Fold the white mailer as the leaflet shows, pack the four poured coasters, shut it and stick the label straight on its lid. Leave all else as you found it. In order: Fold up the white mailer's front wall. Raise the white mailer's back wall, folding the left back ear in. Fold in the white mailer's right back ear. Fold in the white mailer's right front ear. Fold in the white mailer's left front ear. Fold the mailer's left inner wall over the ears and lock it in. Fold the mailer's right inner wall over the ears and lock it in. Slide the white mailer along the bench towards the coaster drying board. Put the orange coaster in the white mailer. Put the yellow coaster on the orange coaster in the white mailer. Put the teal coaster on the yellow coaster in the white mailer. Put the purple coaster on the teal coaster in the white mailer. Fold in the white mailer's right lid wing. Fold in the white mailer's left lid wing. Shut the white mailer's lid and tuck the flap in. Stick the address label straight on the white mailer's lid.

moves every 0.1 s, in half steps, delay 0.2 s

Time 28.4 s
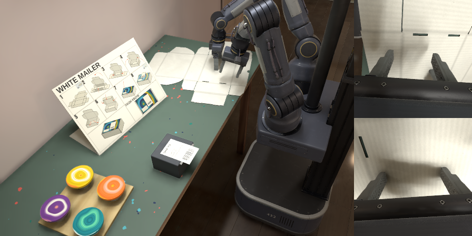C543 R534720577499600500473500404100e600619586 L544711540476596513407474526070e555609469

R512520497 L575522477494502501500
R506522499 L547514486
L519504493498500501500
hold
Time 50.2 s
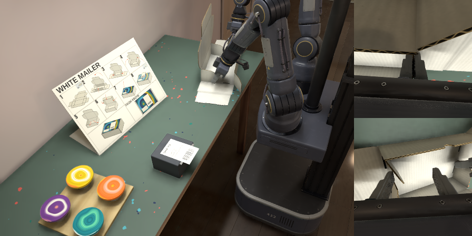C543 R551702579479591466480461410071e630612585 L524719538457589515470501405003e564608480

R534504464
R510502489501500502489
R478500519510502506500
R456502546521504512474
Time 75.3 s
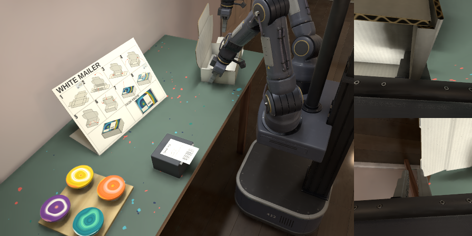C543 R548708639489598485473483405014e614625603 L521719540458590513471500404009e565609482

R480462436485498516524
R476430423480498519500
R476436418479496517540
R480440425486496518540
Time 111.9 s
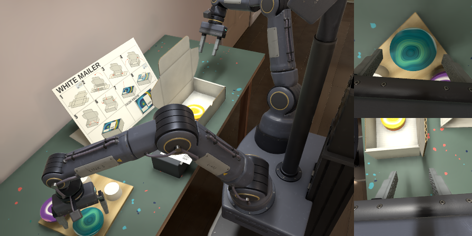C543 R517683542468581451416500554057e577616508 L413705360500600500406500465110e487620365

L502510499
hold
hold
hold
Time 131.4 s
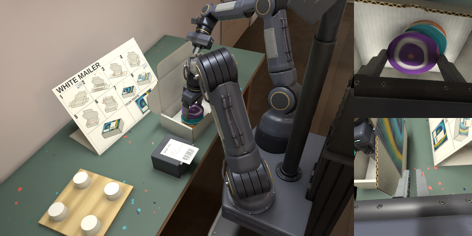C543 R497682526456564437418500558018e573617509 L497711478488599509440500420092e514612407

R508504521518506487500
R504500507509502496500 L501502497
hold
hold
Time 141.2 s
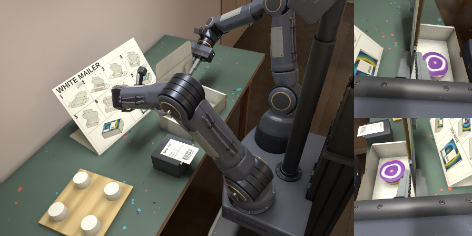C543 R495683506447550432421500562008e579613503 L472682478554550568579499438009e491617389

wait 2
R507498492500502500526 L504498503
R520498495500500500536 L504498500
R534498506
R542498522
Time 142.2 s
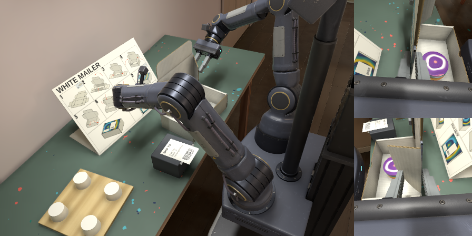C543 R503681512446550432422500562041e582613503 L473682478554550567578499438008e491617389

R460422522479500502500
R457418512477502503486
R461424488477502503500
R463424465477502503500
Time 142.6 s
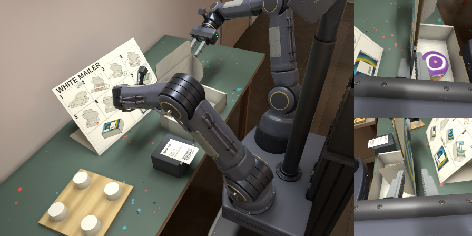C543 R498667520445541427422507562024e578615506 L473682478553550568579500438008e491617389

R464428449481502503500
R470436443483502502500
R501466448484502495500
R534500456486500489504
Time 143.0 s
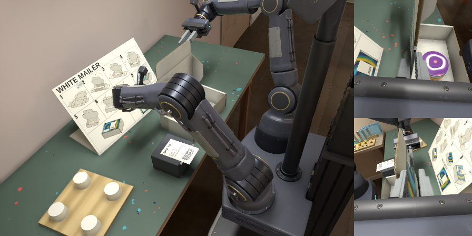C543 R490652513444529422423516562020e577615506 L473682478553550568579500438008e491617389

R543526461485500483500
R537540466484498481500
R521536479489498487500
hold
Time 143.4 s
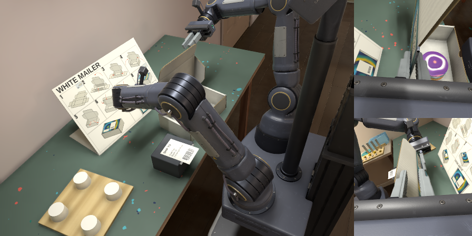C543 R496652505445524420425529560024e582612502 L473683477554551567578501437010e491617389

R503510496501500497500
hold
hold
hold
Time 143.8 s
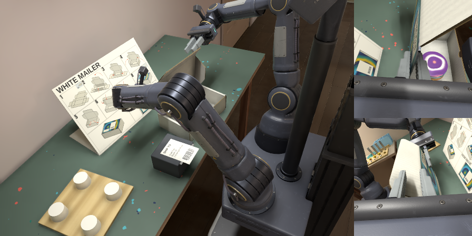C543 R497655503447523419426535558025e583612502 L473683478554551567578501437010e491617389

R503516496500500496521
R505528496497500490500
R505538496494500487500
R505542497490500485500
R502542499489500483500
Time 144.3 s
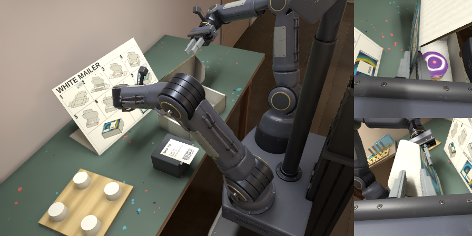C543 R498656503447523418427538557025e582613502 L473683478553551567578501437010e491617389

R498542501489498481488
R494538505492500484500
R492528506497500488500
R495518504500500496500
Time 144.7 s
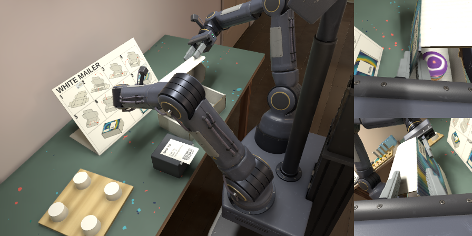C543 R497664503450521416432552552046e578615505 L473683478553551568578501438010e491617389

hold
hold
hold
hold
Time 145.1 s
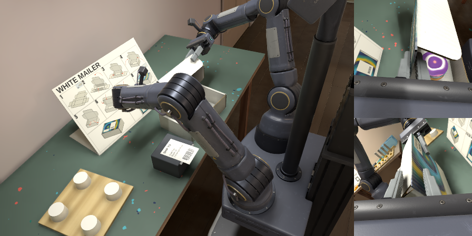C543 R496667504451520415434555551036e575616507 L473682478554550568578500438009e491617389

hold
L503498492496498502525
L503498483494498505535
L495498467484498512500
R506506499504502498500 L481498452476500519500
R522508494512502510500 L456490442471498523500
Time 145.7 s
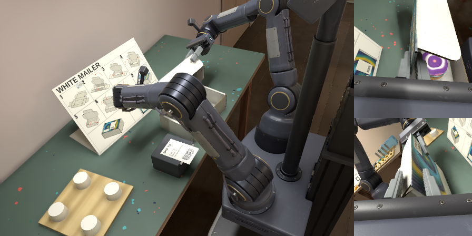C543 R496667504452520415434555551036e575616507 L473682477553552567578500438008e493616388

R532512480520500522500 L451480446473500522514
R539516474525500528500 L467464456478500518500
R539520474528500529500 L495454467485500510484
R537524475527500527500 L522456480492500506500
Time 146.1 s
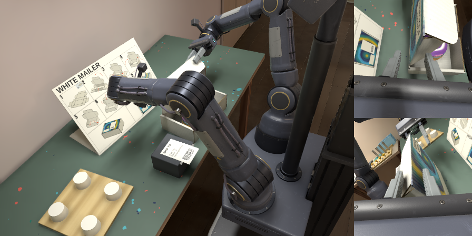C543 R499667501449521417430547554035e579614505 L466680466544570556578500438044e497613385

R534528474527500527500 L538466486492500506500
R534532474527500527500 L550486498494500505500
R533534477527502527500 L555502508495500504494
R531538478527502527500 L559512516
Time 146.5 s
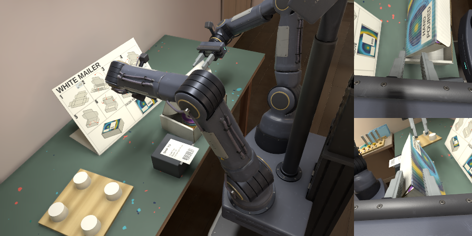C543 R506670496444524420423520560035e587611500 L469672461539578549579500438028e503610381

R530538479525500528500 L562514517496500502492
R528538480525500528500 L558514514
R526538481525500528500 L558514514496500502500
R525542483528500529500 L558518514
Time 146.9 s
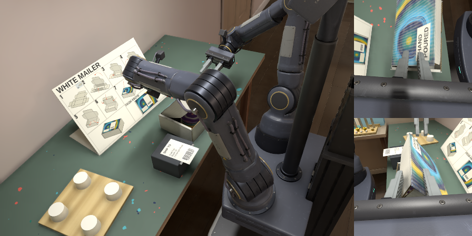C543 R512677491438524425422493562036e593610496 L481674464537580547579500438014e508609378

R522542485525500528500 L556520515499500503500
R520542486525500528500 L548530512499500503500
R516542488525500528500 L538542508
R514544488525500528500 L521554503498500501500
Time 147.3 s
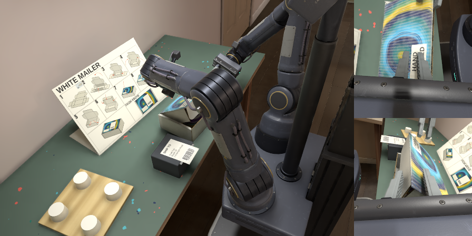C543 R517685487433523430427465558036e594610496 L493678467536581546579500438014e511608377

R511542490522500527500 L509554500e496502524
R508526494515500517500 L502534499
R503510496
L500500496
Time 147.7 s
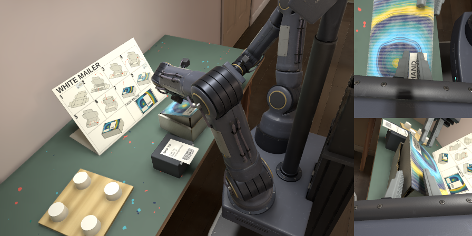C543 R520694485428520434437441550036e589612501 L498688469535582545579500438014e511608380

hold
R501498497499500498524
L499502498500498500500
L498506496500496500500
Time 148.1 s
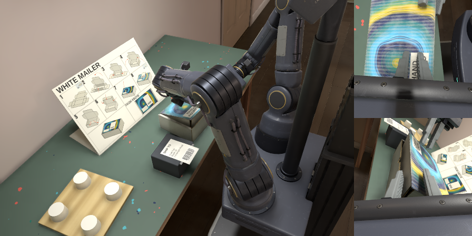C543 R520695485427520434439438549036e589613502 L498690469535582545579500438014e511608380

R501498497 L500510496
R505492502 L504514494
R529480523 L508526494
R554468547 L511540490
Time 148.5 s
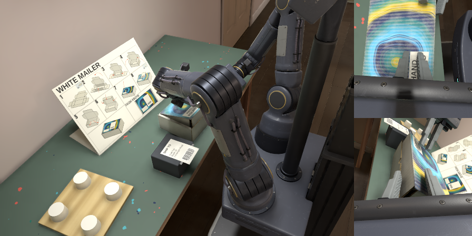C543 R520695485427520434438439549050e589613502 L498691468535582545580500440014e511608380

R563458556 L510542493
R559454551 L506536495
R537468531 L503520496
L501500497
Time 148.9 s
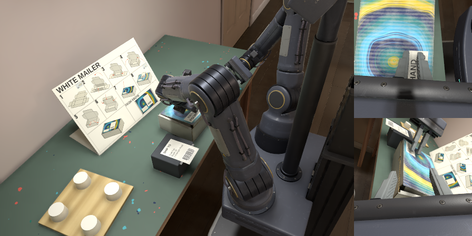C543 R529689493427520434438439549060e595611497 L499698467534582546580500440014e510608382

R502498499 L501458497
L502424499
L501438497
L501476497
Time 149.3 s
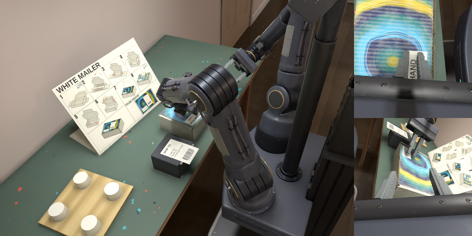C543 R534685497428520434438439549060e597610494 L499698467535582545580500440014e510608381

hold
hold
hold
B494493505
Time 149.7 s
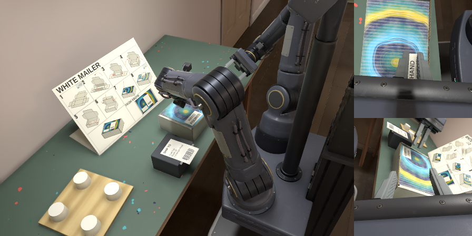C543 R534685497428520434438439549060e597610495 L499690467535582545580500440014e512607378

B485482514
R506498499501500502500 B476470524
R507498501 B470461530
B467457533
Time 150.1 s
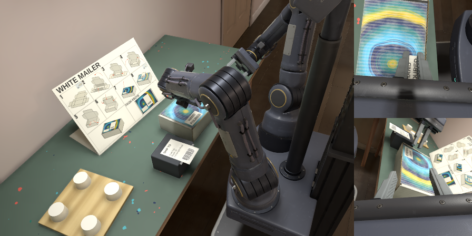C543 R537685498429520432437439548060e599610496 L503690467533582546581500442014e517607378

B469460531
B474468525
B482477518
B492490508
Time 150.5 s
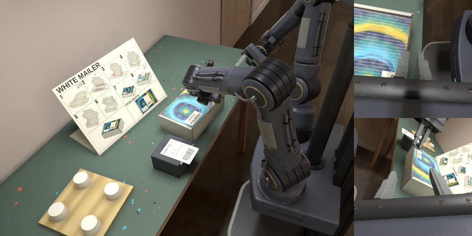C543 R550685504436520426433438542060e611610507 L520690469529582549586500450014e540607382

hold
hold
hold
hold
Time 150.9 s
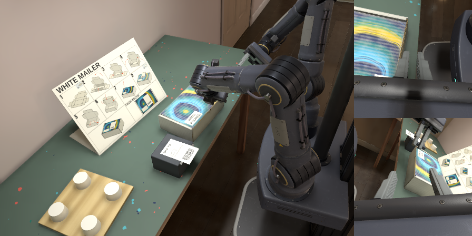C543 R553685505437520425432438540060e616610511 L523690470528582550588500452014e548607384

hold
hold
hold
L487502466511502513500
L474506433519502527511
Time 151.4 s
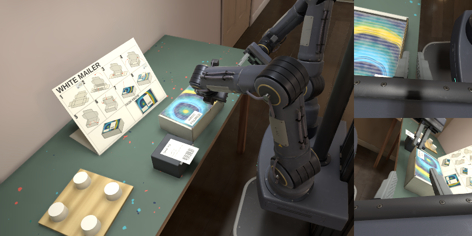C543 R553685505437520425432438540060e615610511 L523690470528582550587500452014e548607384

L468508414523502532500
L468508416523504532500
L468506416523504532500
L470504413523504532511
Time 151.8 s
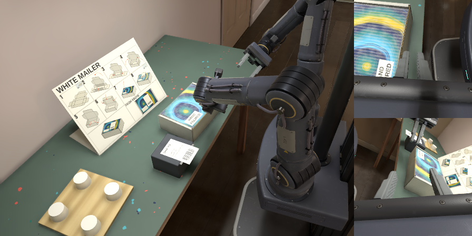C543 R553685505437520425432438540060e615610511 L518691459516579559585519452016e553608371

L471504411523504532500
L471502411523504532500
L471502413523504532500
L471502413523504532510
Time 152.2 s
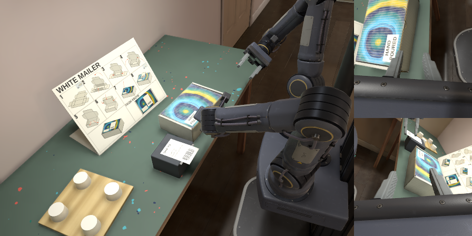C543 R553685505437520425432438540060e615610511 L511693440500569572576547455036e563610357

L471502411523504532500
L471502411523504532509
L471504413523504532500
L471504419523504532500
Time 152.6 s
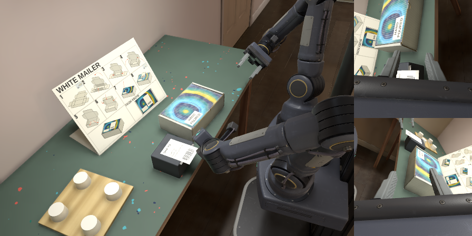C543 R553685505437520425432438540060e615610511 L505693422487554583562570465046e569611353

L470508447520504529500
L469512476517502526500e380506571
L479512494509502516500
L494504500
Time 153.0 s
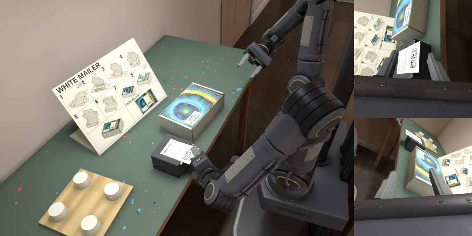C543 R553685505437520425432438540060e615610511 L499694406479535591544587477055e555609363

hold
hold
hold
hold
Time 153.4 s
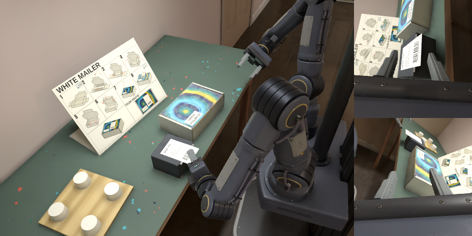C543 R553685505437520425432438540060e615610511 L496695405477530593537591480055e544611369

hold
L503500501
hold
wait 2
L498500507
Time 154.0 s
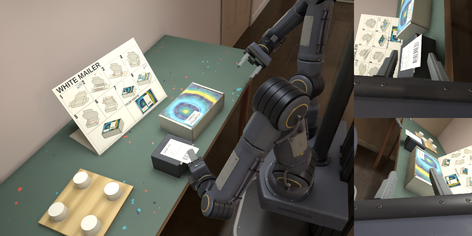C543 R553685505437520425432438540060e615610511 L496696405477530593537591480055e544610369

L497504518
L493512536
L488518548
L490516541
L495508525
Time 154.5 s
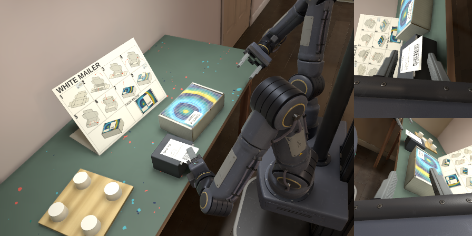C543 R553685505437520425432438540060e615610511 L495697409477530593537591480055e543611371

L499502511
hold
hold
L504500499500500500460
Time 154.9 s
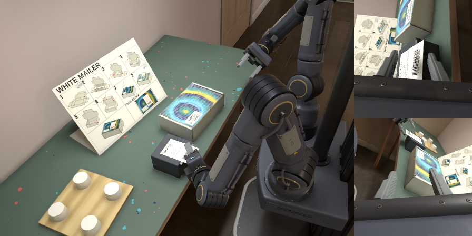C543 R553685505437520425432438540060e615610511 L493699416477530593537591480055e539612374

L502500499500500500460
L501498497500500500460
hold
L502498499501500502460
hold
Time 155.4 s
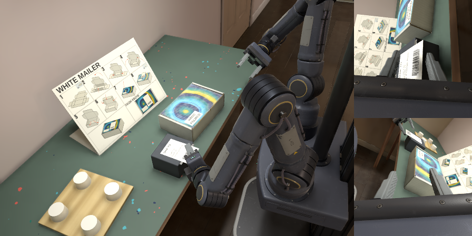C543 R553685505437520425432438540060e615610511 L494699416478530593538590480041e539612374

L502500499500500500500
hold
hold
hold
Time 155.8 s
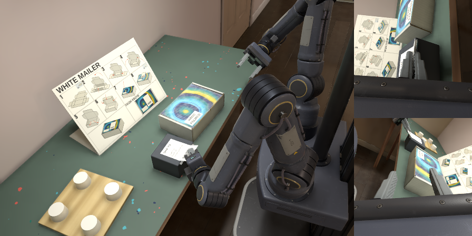C543 R553685505437520425432438540060e615610511 L494699416477530593537591480000e539612374

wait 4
L501498497
hold
hold
L501474497
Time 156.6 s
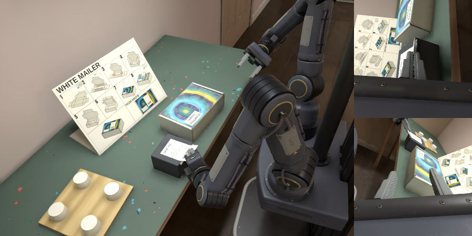C543 R553685505437520425432438540060e615610511 L494699416477530593537591480000e539612374

R497500499501500497500 L503446497
R475502495504506486500 L508418498
R449504493506510475491 L511404507500500500500
R437504493508512468500 L513422540499502496500
